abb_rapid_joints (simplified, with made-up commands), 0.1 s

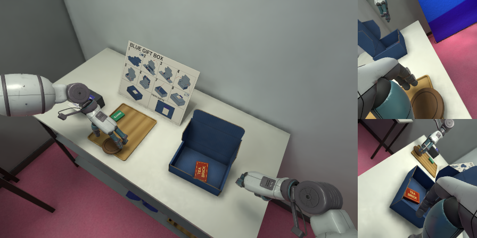R joints 58 58 -57 103 94 -59 -64, 634 -228 148, 25 2 -97, -3 100 1, 23, tips 21 28 153, 23 89 154, 8 54 93. L joints 67 73 -82 98 117 -52 -74, 530 388 57, -4 -2 -100, -16 99 -1, 110, tips 21 7 153, 30 -122 155, 5 -125 154. Torso joints 553. Camera 264 -98 883, 53 28 -80, 54 -84 7
T_ROB_R: MoveAbsJ [58.5,57.7,-56.9,103.4,93.6,-58.9,-64.0], v10, fine, tool0;
T_ROB_R: g_MoveTo 23.4;
T_ROB_R: Set_thumb [21.1,27.6,153.3];
T_ROB_R: Set_index [22.5,88.8,154.4];
T_ROB_R: Set_middle [8.4,54.0,93.0];
T_ROB_L: MoveAbsJ [66.8,73.3,-82.1,97.9,116.8,-52.0,-74.3], v10, fine, tool0;
T_ROB_L: g_MoveTo 109.9;
T_ROB_L: Set_thumb [21.4,6.9,152.8];
T_ROB_L: Set_index [29.9,-122.4,154.6];
T_ROB_L: Set_middle [5.4,-124.6,154.4];
Set_torso [553.2];

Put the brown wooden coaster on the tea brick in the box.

T_ROB_R: g_MoveTo 23.3;
T_ROB_R: Set_thumb [21.3,28.5,152.9];
T_ROB_R: Set_index [22.5,88.6,154.4];
T_ROB_R: Set_middle [8.3,54.2,93.2];
T_ROB_L: MoveAbsJ [67.3,70.5,-81.9,95.4,117.8,-57.8,-77.4], v150, fine, tool0;
T_ROB_L: g_MoveTo 108.9;
T_ROB_L: Set_thumb [21.4,7.0,153.9];
T_ROB_L: Set_index [29.9,-122.5,154.5];
T_ROB_L: Set_middle [5.4,-123.3,154.4];
